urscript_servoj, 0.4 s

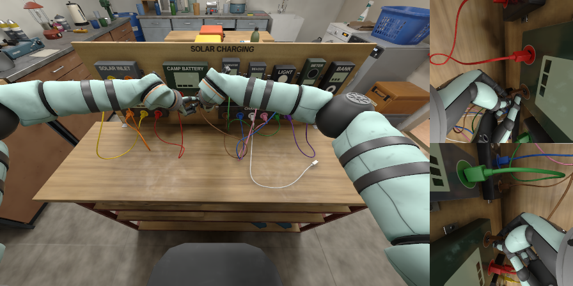R joints 94 30 -72 82 -143 72 18, 639 62 191, 81 56 -19, -5 -26 -97, 0, tips 12 32 104, 13 50 105, 6 38 53. L joints 94 58 -85 101 -120 44 15, 617 67 189, 70 -70 -13, 0 -17 98, 0, tips 13 -30 105, 14 -47 106, 5 -37 62. Torso joints 245. Base. Head 0 42. Camera 139 1 507, 65 0 -76, 0 -100 0
servoj([1.6327, 0.5192, -1.2643, 1.4235, -2.5007, 1.2587, 0.3229]) # right
rq_move(255) # right
set_thumb([0.012, 0.032, 0.104]) # right
set_index([0.013, 0.050, 0.105]) # right
set_middle([0.006, 0.038, 0.053]) # right
servoj([1.6466, 1.0166, -1.4819, 1.7552, -2.0976, 0.7643, 0.2677]) # left
rq_move(255) # left
set_thumb([0.013, -0.030, 0.105]) # left
set_index([0.014, -0.047, 0.106]) # left
set_middle([0.005, -0.037, 0.062]) # left
set_torso([0.245])
set_base([0.000, 0.000, 0.0000])
set_head([0.0006, 0.7410])

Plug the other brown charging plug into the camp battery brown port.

servoj([1.6328, 0.5093, -1.2639, 1.3987, -2.4963, 1.2501, 0.3128]) # right
set_thumb([0.017, 0.056, 0.092]) # right
set_index([0.018, 0.025, 0.092]) # right
set_middle([0.006, 0.038, 0.052]) # right
servoj([1.6477, 1.0059, -1.4813, 1.7287, -2.0749, 0.7602, 0.2431]) # left
rq_move(254) # left
set_thumb([0.014, -0.046, 0.100]) # left
set_index([0.017, -0.030, 0.100]) # left
set_middle([0.005, -0.037, 0.059]) # left
set_base([0.000, 0.000, 0.0002])
